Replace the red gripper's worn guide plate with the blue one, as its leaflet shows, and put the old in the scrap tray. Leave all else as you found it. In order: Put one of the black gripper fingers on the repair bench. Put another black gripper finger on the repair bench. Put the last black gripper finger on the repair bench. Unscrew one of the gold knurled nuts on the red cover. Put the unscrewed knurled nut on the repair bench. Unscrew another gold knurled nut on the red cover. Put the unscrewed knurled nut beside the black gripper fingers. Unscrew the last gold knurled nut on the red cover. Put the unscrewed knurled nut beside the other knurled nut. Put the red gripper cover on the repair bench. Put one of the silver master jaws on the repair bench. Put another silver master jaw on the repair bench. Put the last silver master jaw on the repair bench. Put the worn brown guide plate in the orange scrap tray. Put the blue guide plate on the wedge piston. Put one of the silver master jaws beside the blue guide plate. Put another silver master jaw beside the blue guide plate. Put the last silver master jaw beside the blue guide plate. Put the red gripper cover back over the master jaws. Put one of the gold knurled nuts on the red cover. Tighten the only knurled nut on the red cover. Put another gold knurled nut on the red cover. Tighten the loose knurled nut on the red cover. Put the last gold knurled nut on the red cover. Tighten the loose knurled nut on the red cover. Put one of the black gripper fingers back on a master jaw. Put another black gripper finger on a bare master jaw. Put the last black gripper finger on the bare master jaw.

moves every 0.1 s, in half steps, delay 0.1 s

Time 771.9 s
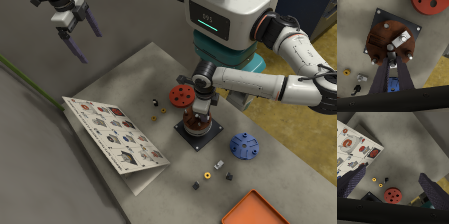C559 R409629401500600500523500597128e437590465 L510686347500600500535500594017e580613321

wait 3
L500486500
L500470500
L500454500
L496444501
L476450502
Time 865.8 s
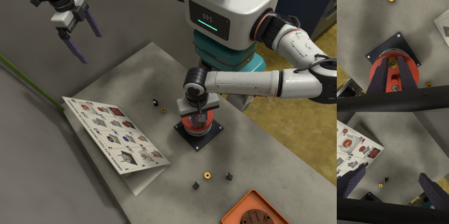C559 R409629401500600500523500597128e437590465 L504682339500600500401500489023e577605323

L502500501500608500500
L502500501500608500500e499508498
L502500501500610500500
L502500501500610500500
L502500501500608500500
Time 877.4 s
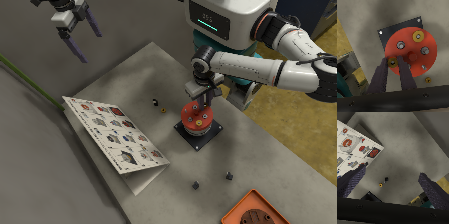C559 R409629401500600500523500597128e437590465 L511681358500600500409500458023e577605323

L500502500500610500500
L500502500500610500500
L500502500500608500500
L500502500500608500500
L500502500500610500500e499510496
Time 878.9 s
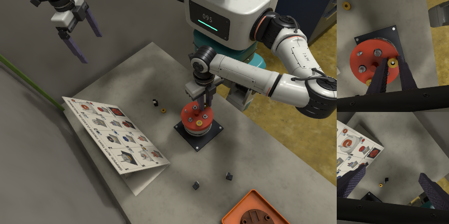C559 R409629401500600500523500597128e437590465 L511681358500600500590500543023e576616320

L500502500500608500500
L500502500500608500500e499510498
L500502500500608500500
L500502500500608500500
L500502500500608500500e499510498
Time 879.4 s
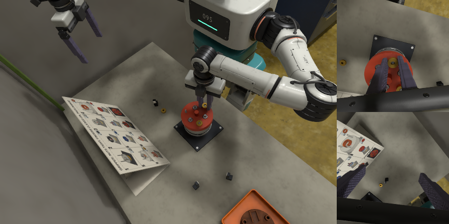C559 R409629402500600500523500597128e437590465 L511681358500600500583500444023e575619319

L500502500500608500500
L500502500500608500500
L500502500499608498500e496506499
L500502500499600498500
L500502500500562500500
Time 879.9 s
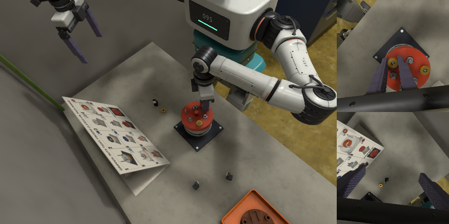C559 R409629401500600500523500597128e437590465 L511681358500600500494500400023e575622319

L500502500500522500500
hold
hold
L500502500500498500514
L500502500500498500510
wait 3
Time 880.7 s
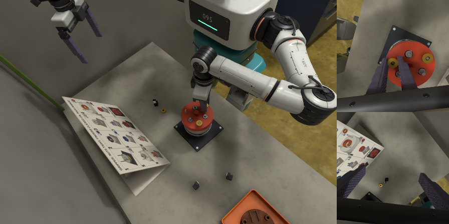C559 R409629401500600500523500597128e437590465 L511681358500600500466500406023e575623319

hold
hold
hold
L500500500500492500500
L500500500500454500500
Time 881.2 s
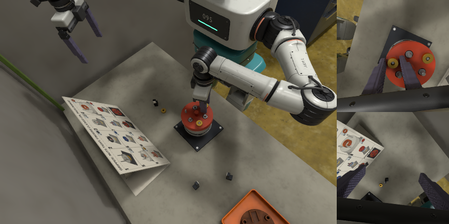C559 R409629401500600500523500597128e437590465 L511682358500600500467500405033e575623319

L500500500500412500500
L500500500500394500500e504488501
L500500500500392500500
L500498500500392500500
L500500500500392500500e504488501
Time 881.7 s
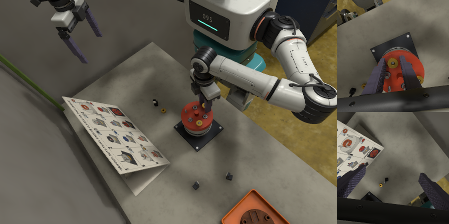C559 R409629401500600500523500597128e437590465 L511682358500600500541500409033e575621319

L500500500500392500500
L500500500500392500500
L500500500500392500500e503484503
L500498500500392500500
L500498500500392500500
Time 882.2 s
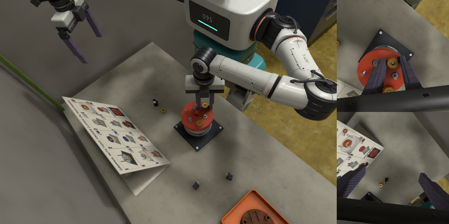C559 R409629401500600500523500597128e437590465 L511682358500600500599500490033e575618319

L500500500501392502500
L500500500501392502500e505488503
L500500500500392500500
L500500500500392500500
L500500500500392500500e503486503
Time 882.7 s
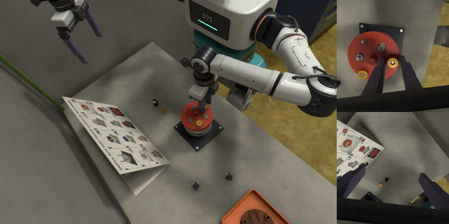C559 R409629401500600500523500597128e437590465 L511681358500600500550500586033e576615320

L500500500500392500500
L500500500500392500500
L500500500500392500500e502484506
L500500500500392500500
L500498500500394500500
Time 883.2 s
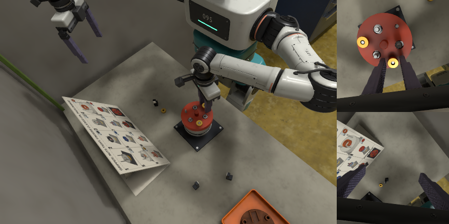C559 R409629401500600500523500597128e437590465 L511681358500600500451500587033e577611321

L500500500500394500500
L500500500500392500500e500482506
L500500500500392500500
L500498500498392501500
L500500500500392500500
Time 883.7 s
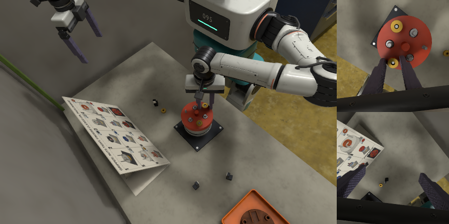C559 R409629401500600500523500597128e437590465 L511681358500600500400500502033e577607322

L500500500500392500500e500482508
L500500500500398500500
L500500500500438500500
L500500500500480500500
hold
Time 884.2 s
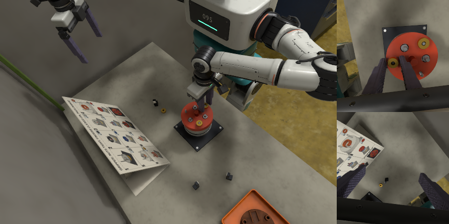C559 R409629402500600500523500597128e437590465 L511681358500600500429500430033e577604324

L500500500500500500467
hold
hold
hold
L500500500500508500500
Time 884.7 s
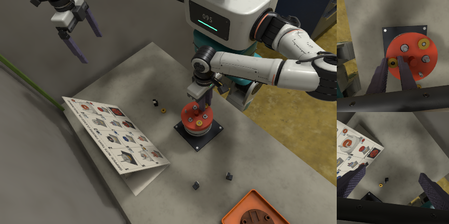C559 R409629401500600500523500597128e437590465 L511681358500600500429499429024e577604324

L500500500500548500500
L500500500500588500500
L500500500500604500500e497510497
L500500500500608500500
L500500500500608500500
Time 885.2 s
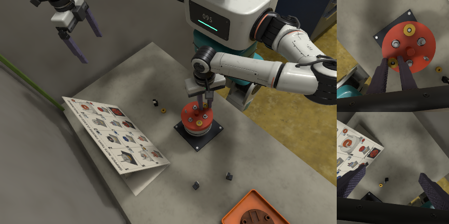C559 R409629401500600500523500597128e437590465 L511681358500600500402500478024e577606323

L500500500499608498500
L500500500500608500500
L500500500500608500500e499512496
L500500500500608500500
L500500500500608500500
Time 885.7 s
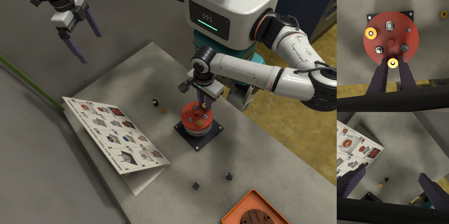C559 R409629401500600500523500597128e437590465 L511681358500600500440500580024e577610321

L500500500500608500500e498508499
L500500500500608500500
L500500500500608500500
L500500500500608500500
L500500500500608500500e498506499
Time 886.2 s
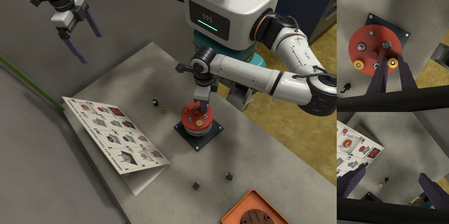C559 R409629401500600500523500597128e437590465 L511681358500600500538500592024e576614320

L500500500500608500500
L500500500500608500500
L500500500500608500500
L500500500500608500500e499508498
L500500500500608500500
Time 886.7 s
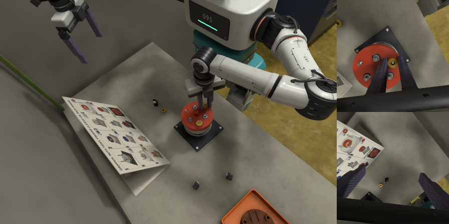C559 R409629401500600500523500597128e437590465 L511682358500600500599500514024e576617319

L500500500500608500500
L500500500500608500500
L500500500500608500500e499506498
L500500500500610500500
L500500500500608500500
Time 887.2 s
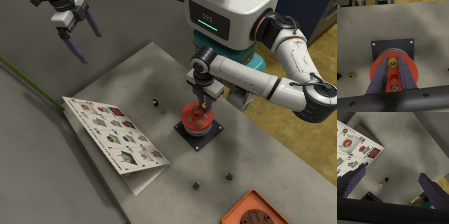C559 R409629401500600500523500597128e437590465 L511682358500600500570500429024e575620319

L500500500500608500500e501510498
L500500500500608500500
L500500500500600500500
L500500500500562500500
L500500500500522500500
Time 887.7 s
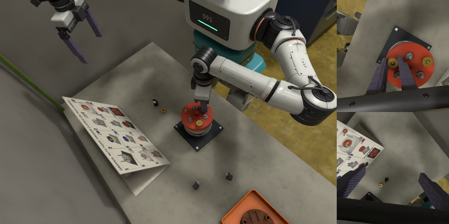C559 R409629401500600500523500597128e437590465 L511682358500600500476500403024e574623319

hold
hold
L500500500500500500514
L500500500500500500510
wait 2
L500500500500492500500
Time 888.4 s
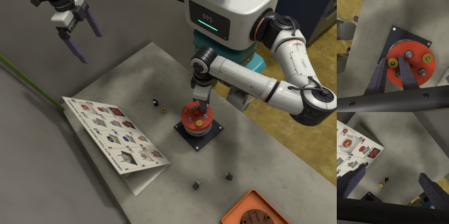C559 R409629401500600500523500597128e437590465 L511682358500600500466500406037e574624318

L500500500500452500500e502490501
L500500500500412500500
L500500500500396500500
L500500500500392500500e502488501
L500500500500392500500
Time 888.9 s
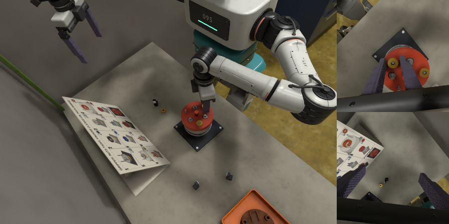C559 R409629402500600500523500597128e437591465 L511682358500600500521500402034e575622319

L500500500500392500500
L500500500500392500500e504488501
L500500500500392500500
L500500500500392500500
L500500500501392502500e505488503
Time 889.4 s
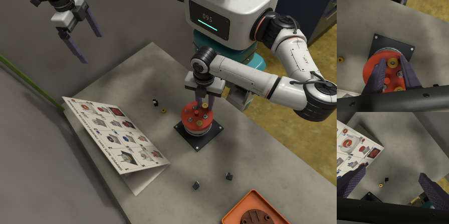C559 R409629401500600500523500597128e437590465 L511682358500600500595500469034e575619319

L500500500501392502500
L500500500500392500500
L500500500500392500500e501486504
L500500500500392500500
L500500500500392500500
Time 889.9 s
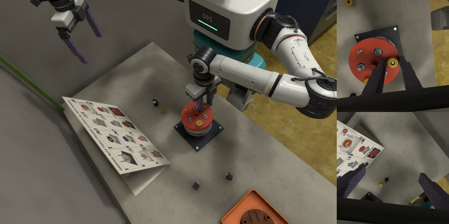C559 R408629401500600500523500597128e437590465 L511682358500600500575500567034e576615320

L500500500500392500500
L500500500500392500500e503484503
L500498500500392500500
L500500500500392500500
L500500500500392500500
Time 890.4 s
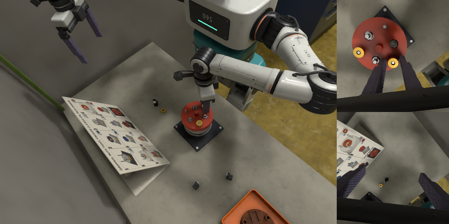C559 R409629401500600500523500597128e437590465 L511682358500600500490500600034e576612321

L500500500498392501500e503482505
L500500500498392501500
L501500502500392500500
L500500500500392500500
L500500500500392500500e502482506
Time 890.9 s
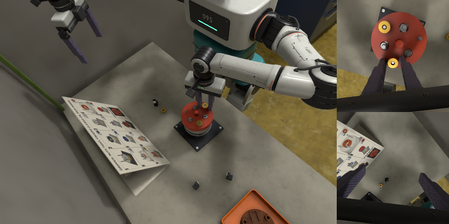C559 R409629402500600500523500597128e437590465 L511682358500600500405500532034e577609322

L500500500500392500500
L500500500500392500500
L500500500500400500500
L500500500500438500500e502486506
hold
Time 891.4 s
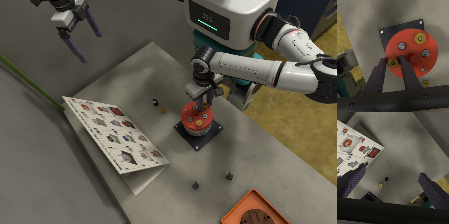C559 R409629401500600500523500597128e437590465 L511682358500600500423500436034e577605323

hold
L500500500500500500466
hold
hold
hold
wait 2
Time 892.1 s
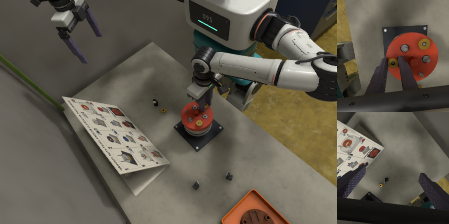C559 R409629401500600500523500597128e437590465 L511682358500600500429500429024e577604324

L500500500500508500500
L500500500500548500500
L500500500500588500500
L500500500500604500500
L500500500500608500500e499510496
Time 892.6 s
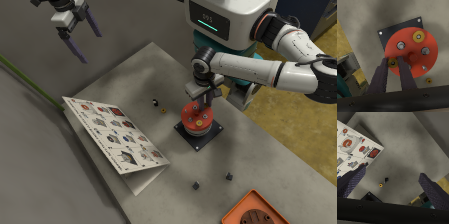C559 R409629401500600500523500597128e437590465 L511682358500600500414500450023e577606323

L500500500500608500500
L500500500500608500500
L500500500500608500500
L500500500500608500500
L500500500500608500500e499508498
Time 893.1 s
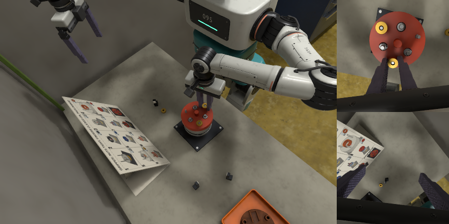C559 R409629401500600500523500597128e437590465 L511682358500600500418500557023e577610321

L500500500500608500500
L500500500500608500500
L500500500500608500500
L500500500500608500500e499510496
L500500500500608500500
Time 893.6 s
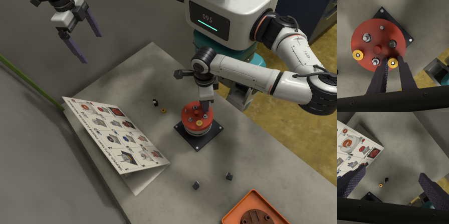C559 R409629401500600500523500597128e437591465 L511682358500600500508500600023e576614320

L500500500500608500500
L500500500500608500500e499508498
L500500500500608500500
L500500500500608500500
L500500500500608500500
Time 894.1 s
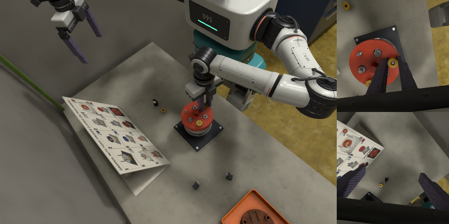C559 R408629401500600500523500597128e437590465 L511682358500600500585500553023e576617320

L500500500500608500500e499506498
L500500500500608500500
L500500500500608500500
L500500500500608500500
L500500500500608500500e498504501
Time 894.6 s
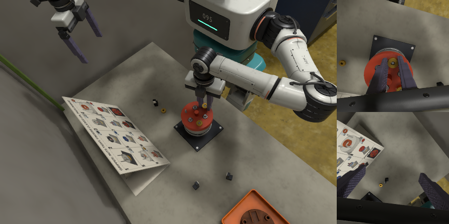C559 R409629401500600500523500597128e437590465 L511682358500600500588500453023e575620319

L500500500500608500500
L500500500500608500500
L500500500500608500500
L500500500500602500500e499508498
L500500500500562500500
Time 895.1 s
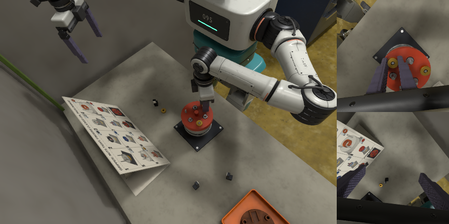C559 R409629401500600500523500597128e437591465 L511682358500600500494500400023e575623319

L500500500500520500500
hold
hold
L500500500500500500514
L500500500500500500510
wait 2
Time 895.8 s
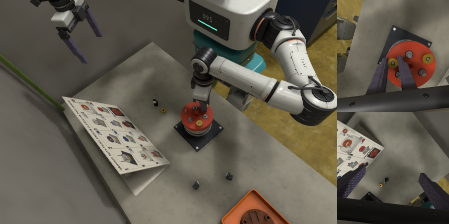C559 R409629401500600500523500597128e437590465 L511682358500600500467500406023e575623319

hold
hold
L500500500500492500500
L500500500500454500500
L500500500500414500500e502490501
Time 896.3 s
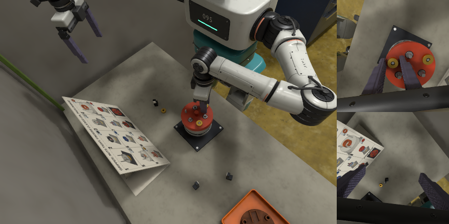C559 R409629401500600500523500597128e437590465 L511682358500600500469500405033e575623319

L500500500500396500500
L500500500500392500500
L500500500500392500500e502488501
L500500500500392500500
L500500500500392500500
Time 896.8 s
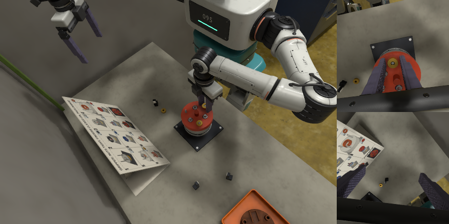C559 R409629401500600500523500597128e437590465 L511682358500600500567500426033e575621319

L500500500500392500500e504488501
L500500500500392500500
L500500500501392502500
L500500500501392502500e505488503
L500500500500392500500
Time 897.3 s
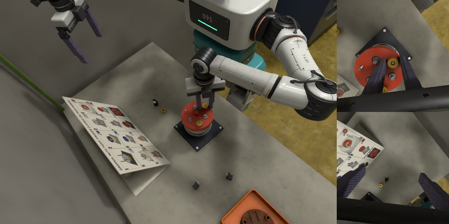C559 R409629401500600500523500597128e437590465 L511682358500600500598500520033e576618319

L501500502500392500500
L500500500500392500500
L500500500500392500500e503486503
L500500500500392500500
L500498500500392500500
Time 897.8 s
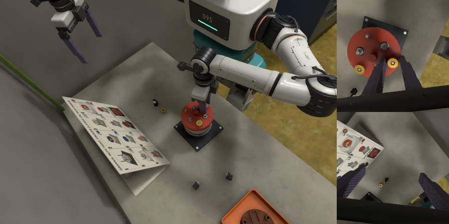C559 R409629401500600500523500597128e437590465 L511682358500600500532500595033e576615320

L500498500500392500500e503486503
L500500500500392500500
L500500500498392501500
L500502500500392500500e503482505
L500500500500392500500
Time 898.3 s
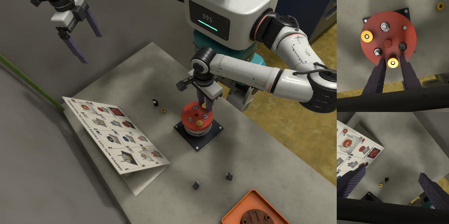C559 R409629401500600500523500597128e437590465 L511682358500600500434500575033e576611321

L500500500500392500500
L500500500500392500500
L500500500500392500500
L500500500498392501500e502482506
L500500500500392500500
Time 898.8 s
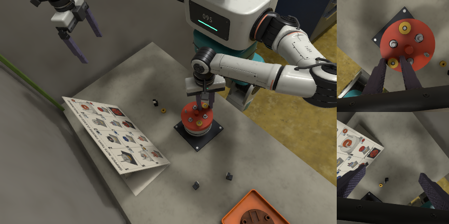C559 R409629401500600500523500597128e437590465 L511682358500600500402500481033e577608322

L500498500500400500500
L500500500500438500500
hold
hold
L500500500500500500467
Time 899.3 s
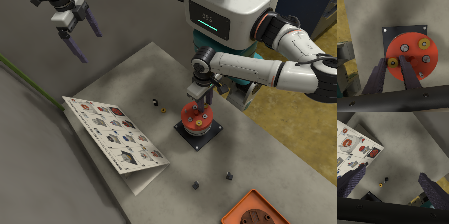C559 R409629401500600500523500597128e437590465 L511682358500600500429500430033e577605323

hold
hold
hold
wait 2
L500500500500508500500
L500500500500546500500e498500501
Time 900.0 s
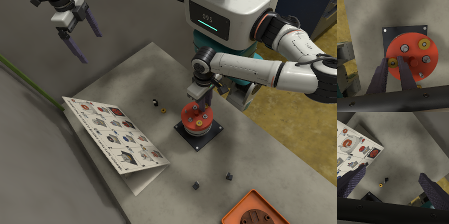C559 R409629401500600500523500597128e437590465 L511682358500600500429500430023e577605323

L500500500500588500500
L500500500500606500500
L500500500500608500500
L500500500500608500500
L500500500500608500500e496508499
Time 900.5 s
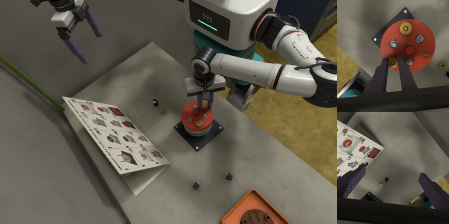C559 R409629401500600500523500597128e437590465 L511682358500600500401500489023e577608322

L500500500500608500500
L500500500500608500500
L500500500500608500500
L500500500500608500500e498506499
L500500500500608500500
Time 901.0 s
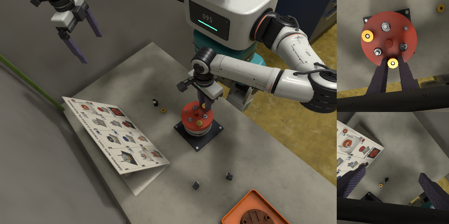C559 R409629401500600500523500597128e437590465 L511682358500600500448500586023e577612321

L500500500500608500500
L500500500500608500500
L500500500500608500500
L500500500500608500500e499506498
L500500500500608500500
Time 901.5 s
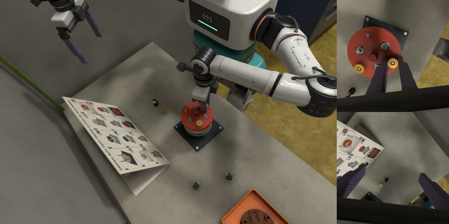C559 R409629401500600500523500597128e437590465 L511682358500600500548500588023e576615320

L500500500500608500500
L500500500500608500500
L500500500500608500500e499508498
L500500500500608500500
L500500500500608500500
